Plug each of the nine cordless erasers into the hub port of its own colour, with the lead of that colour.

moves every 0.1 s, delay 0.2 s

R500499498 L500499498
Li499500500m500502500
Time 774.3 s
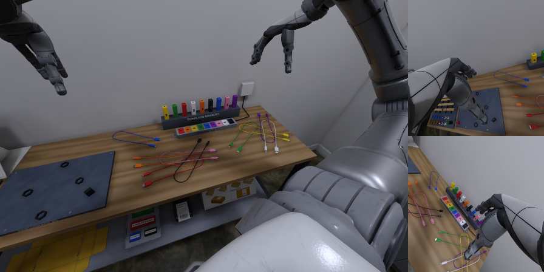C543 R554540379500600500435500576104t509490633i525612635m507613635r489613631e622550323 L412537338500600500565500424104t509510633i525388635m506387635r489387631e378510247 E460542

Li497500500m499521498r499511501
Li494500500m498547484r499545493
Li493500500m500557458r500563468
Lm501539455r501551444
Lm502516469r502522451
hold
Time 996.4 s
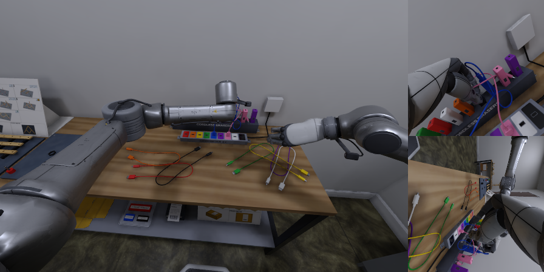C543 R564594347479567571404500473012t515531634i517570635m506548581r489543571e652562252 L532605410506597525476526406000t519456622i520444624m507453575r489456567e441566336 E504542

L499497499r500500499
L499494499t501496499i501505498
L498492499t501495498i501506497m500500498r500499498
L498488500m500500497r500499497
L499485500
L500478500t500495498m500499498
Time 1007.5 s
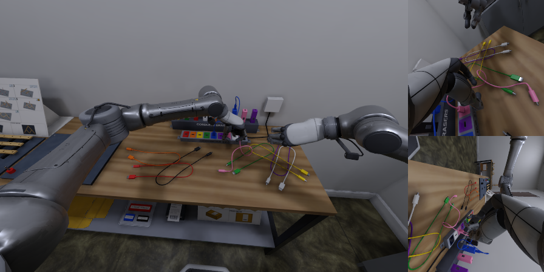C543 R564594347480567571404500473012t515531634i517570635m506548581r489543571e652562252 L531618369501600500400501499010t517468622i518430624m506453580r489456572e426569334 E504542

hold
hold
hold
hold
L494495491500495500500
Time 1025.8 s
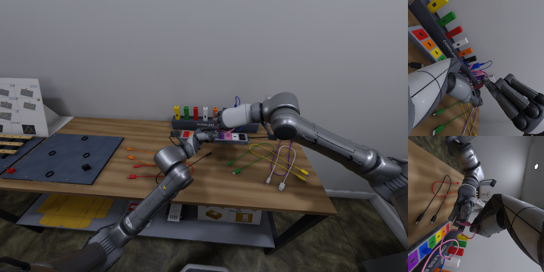C543 R512589363460558571410488458000t517544635i519553635m507548568r489547560e624585295 L516597360598487516511467406000t518460622i520438623m507453574r489457566e421643271 E504542

Rt502513496 Lt501486494m500500497r500499497
Rt501512496 L499499499t501486494m500500497r500499497
Rt501512496 Lt501486495m500500497r500499497
Rt501512496 Lt501486495m500499497
Rt501512496 L499498499t501486495r500499499
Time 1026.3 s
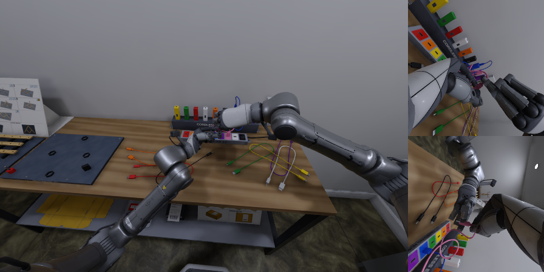C543 R512589363460558571410488458000t517544635i519553635m507548568r489547560e624585295 L516597360598487516511467406000t518460622i519438623m507453570r489455561e421643271 E504542

Rt501512496 Lt501486494m500499499r500498499
Rt501512496 Lt501486494m500499499
Rt501512496 L499499499t501486495
Rt501507497i501494498m500500503r500499502 Lt501486495
Rt499497499i499506500m500499506r500497507 Lt501486495
Rt499491500i498513501m500501508r500499508 Lt501486494
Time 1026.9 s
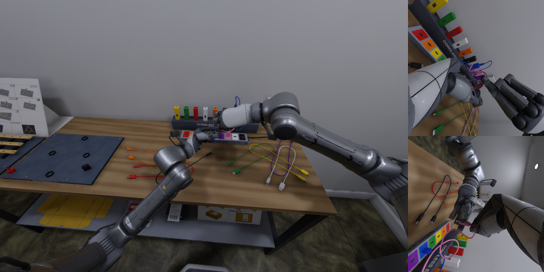C543 R512589363460558571410488458000t517544635i519553635m507548568r489547561e624585295 L516597360598487516511467406000t518460622i519438623m507451567r489453560e421643271 E504542

Rt499490500i498515501m500499509r500499506 Lt501486494
Rt499492500m500498505r500499505 Lt501486495
Rt499497500i499504500m500499504 Lt501486495
Lt501486495
Lt501486494
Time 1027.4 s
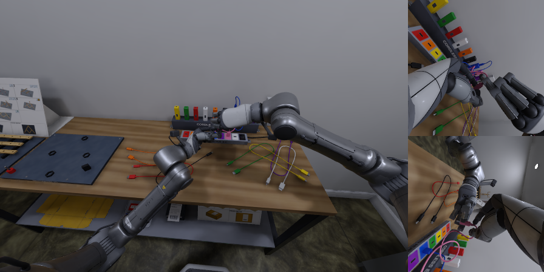C543 R512589363460558571410488458007t516533634i517567636m507547580r489543571e624585294 L516597360598487516511467406000t518460622i519438623m507451567r489453560e421643271 E504542

Lt501486494
Lt501486495
R499499498500501499500 L499499500501499501500t501486495
R499499498500503498500 L499499500503498502500t501486495
R499500497499505497500 L498499500506497505500t501486495e499499501
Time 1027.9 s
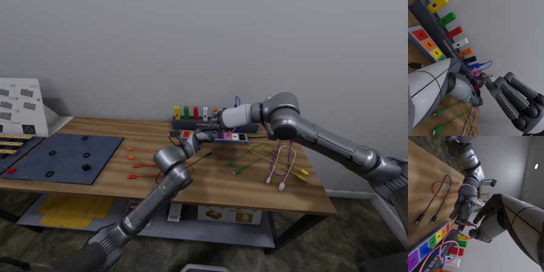C543 R512589363461559571409489459007t516534635i516567636m507547581r489543571e624585295 L516597360598488517512468406000t518460622i519438623m507451567r489453560e421643271 E504542

R499500496499506496500 L498499500508497507500t501486495
R499501496499508494500 L497499501510496509500t501486495
R499500496499510493500 L498500501512495510500t501486494
R499500496499509493500 L498500501513494511500t501486494
R499499497499507495500 L498499501513494511500t501486495
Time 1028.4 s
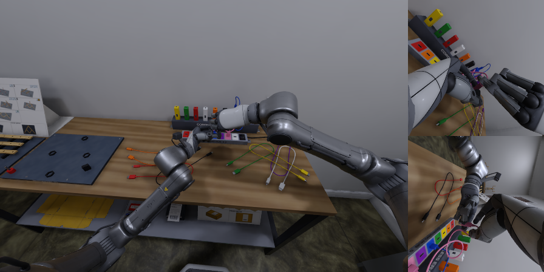C543 R513590362474563574405496470007t516534635i516568636m507547581r489543572e621586297 L515597361598498522521484404000t518460622i519438623m507451567r489453560e422643271 E504542

L498499501511496510500t501486495
L498500501508497507500t501486495
R500500499 Lt501486495
L499499500502499501500t501486495
Lt501486495
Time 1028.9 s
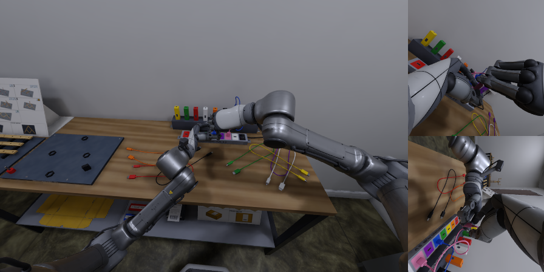C543 R513590361481564574403500476007t516534635i516568636m507547581r489543572e620587298 L514598363595508529529504404000t518460622i519438623m507451567r489453560e423644270 E504542

Lt501486494
Lt501486494
Rt500503500i500498500 Lt501486495
R499499498t501507500i501495500 Lt501486495
Ri501495500 Lt501486495
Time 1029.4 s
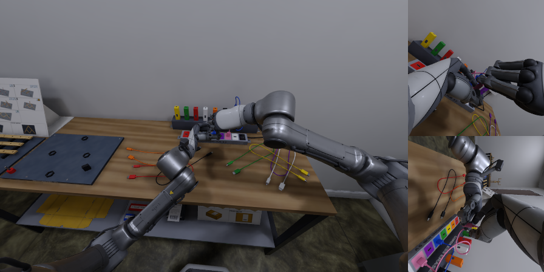C543 R513590361481564574403500476005t516535635i517566636m507547581r489543572e620587298 L514598363595508529529504404000t518460622i519438623m507451567r489453560e424644270 E504542

Rt501506500i501494500 Lt501486495
Rt501505500i500495500 Lt501486495
Rt501505500i500495500 Lt501486495i503515492
Rt500504499i500496499m500500499 Lt501486495
Rt501510497i502490497m500500497r500500497 Lt501486495i501515492
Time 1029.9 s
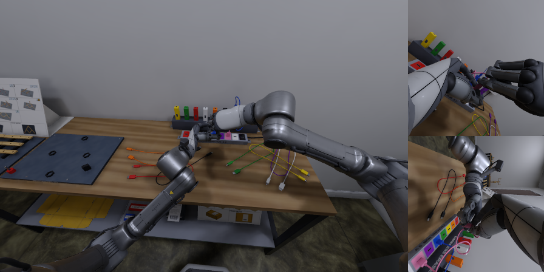C543 R513590361481564574403500476000t517542635i517561637m507547581r489543572e620587298 L514598363595508529529504404000t518460622i522438624m507451567r489453560e424644270 E504542

Rt501513496i502487496m500500496 L500498498t501487495
R499500499t501512496i502488496r500500497 Lt501487495
Rt501508498i501492498m500500497r500500497 Lt501486494
Rm500500497r500500497 Lt501486494
Rm500500497r500500497 Lt501485494
